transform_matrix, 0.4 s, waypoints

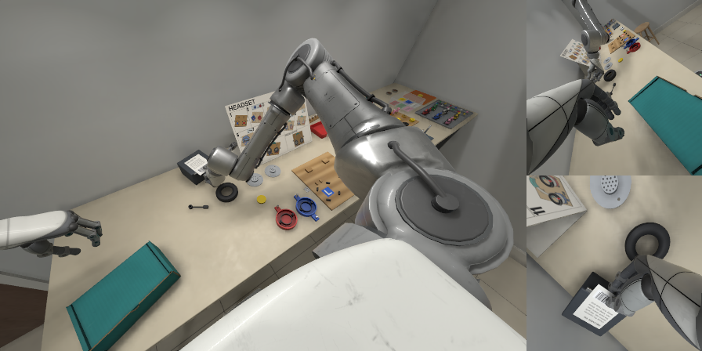R 669 -126 76, 91 27 -32, -31 -9 -95, 0, tips 17 41 134, 26 55 135, 7 55 134, -11 44 70. L 502 248 173, 0 0 -100, -14 99 0, 24, tips 15 -30 135, 25 -71 136, 7 -71 136, -11 -43 71. Base. Camera 120 -43 630, 53 -37 -76, -56 -83 0
right matrix: 0.283 -0.311 0.907 0.669 -0.959 -0.092 0.268 -0.126 0.000 -0.946 -0.325 0.076; gripper: 0.000; thumb: 0.017 0.041 0.134; index: 0.026 0.055 0.135; middle: 0.007 0.055 0.134; ring: -0.011 0.044 0.070
left matrix: -0.990 -0.138 0.004 0.502 -0.138 0.990 -0.004 0.248 -0.003 -0.004 -1.000 0.173; gripper: 0.024; thumb: 0.015 -0.030 0.135; index: 0.025 -0.071 0.136; middle: 0.007 -0.071 0.136; ring: -0.011 -0.043 0.071
base: 0.000 0.000 0.000

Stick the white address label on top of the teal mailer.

right matrix: 0.287 -0.309 0.907 0.655 -0.958 -0.091 0.272 -0.129 -0.002 -0.947 -0.322 0.110; thumb: 0.018 0.050 0.131; index: 0.024 0.050 0.133; middle: 0.006 0.051 0.132; ring: -0.011 0.043 0.066
left matrix: -0.990 -0.137 0.005 0.502 -0.137 0.991 -0.004 0.248 -0.004 -0.004 -1.000 0.173; thumb: 0.015 -0.031 0.135
